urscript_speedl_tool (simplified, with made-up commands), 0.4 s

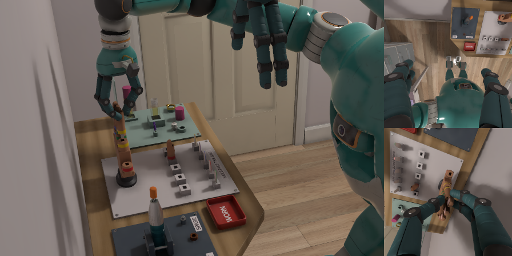R -181 495 977, -6 100 -4, -80 -7 -60, 7, tips 0 -13 145, 12 12 146, -12 11 147. L 76 276 697, 0 100 0, -25 0 97, 126, tips 0 75 145, 12 -74 147, -12 -74 147. Base. Camera 1484, -3 49 87, 100 5 0

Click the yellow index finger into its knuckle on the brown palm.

right: speedl(in_tool([0.000, 0.001, 0.017, 0.01, -0.01, -0.07]), a=5)
right: rq_move(255)
right: set_thumb([0.000, 0.000, 0.000])
right: set_index([0.000, -0.005, -0.001])
right: set_middle([0.000, -0.003, 0.000])
left: speedl(in_tool([0.000, 0.000, 0.000, 0.00, 0.00, 0.00]), a=5)
left: rq_move(0)
left: set_thumb([0.000, 0.000, 0.000])
left: set_index([0.000, 0.000, 0.000])
left: set_middle([0.000, 0.000, 0.000])
set_base([0.000, 0.000, 0.000])
